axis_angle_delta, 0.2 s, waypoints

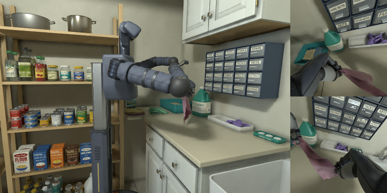R 466 59 1153, 0 39 -92, 98 17 7, 0, tips 15 40 125, 21 51 126, 4 47 126, -13 47 122, -27 49 109. L 461 250 1177, 3 -28 -96, -61 -76 21, 0, tips 14 -43 125, 22 -51 126, 4 -50 125, -13 -47 122, -27 -49 109. Base. Camera 288 -1078 1286, -9 99 -13, 100 10 1

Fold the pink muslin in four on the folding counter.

right position: 0.0 -0.8 1.6; rotation: -0.85 0.02 0.53 4.7; thumb: 0.1 1.6 -0.6; index: -0.1 -1.2 -0.4; middle: 0.1 -0.4 -0.2; little: 0.0 0.0 0.0
left position: -0.5 -0.5 -0.3; rotation: -0.39 -0.12 -0.91 3.8; gripper: 0.0; thumb: 0.3 -1.7 -0.6; index: -0.2 1.0 -0.4; middle: 0.0 0.4 -0.2; ring: 0.0 0.0 0.0; little: 0.0 0.0 0.0
base: 0.0 0.0 0.0
